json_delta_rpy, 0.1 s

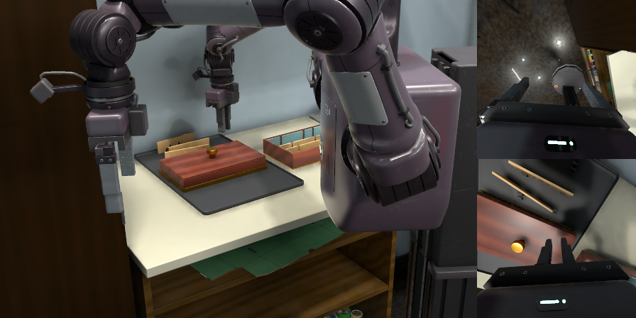R 331 -640 103, 0 1 -100, -51 -86 -1, 18. L 464 227 330, 0 0 -100, 0 -100 0, 110. Base. Camera 299 992 682, 0 -92 -39, -100 2 -4

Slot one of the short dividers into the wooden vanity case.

{"right": {"position": {"x": 9.0, "y": 0.5, "z": -0.5}, "rotation": {"roll": 0.1, "pitch": 0.0, "yaw": 4.1}}}
